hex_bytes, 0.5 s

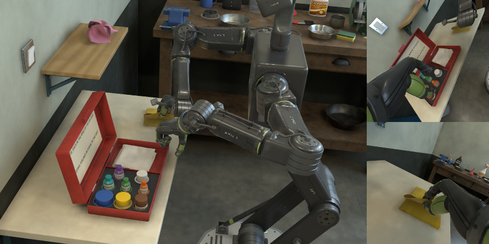R -41 1082 1772, -35 87 35, 0 -37 93, 0, tips 16 40 123, 23 56 125, 7 55 125, -10 43 56, -22 42 51. L 6 911 1294, -7 100 6, 71 10 -70, 39, tips 15 -20 125, 23 -74 125, 6 -74 125, -10 -40 66, -22 -40 59. Base. Camera 1965, 3 53 85, 100 -5 0

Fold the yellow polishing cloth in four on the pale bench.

7E3778863800800800FFF80080080080080080080080080080080080080080080080080080080080080096A800800800800800800800800800800800800800800800800800800
